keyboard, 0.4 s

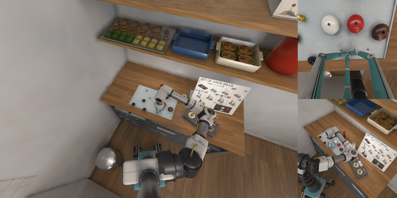R 85 979 401, 0 100 0, 59 0 -81, 8, tips 0 -9 199, 9 6 199, -10 6 199. Base. Camera 1010, 0 88 48, 100 0 0

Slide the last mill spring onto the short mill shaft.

> d36 r41 s5 x8
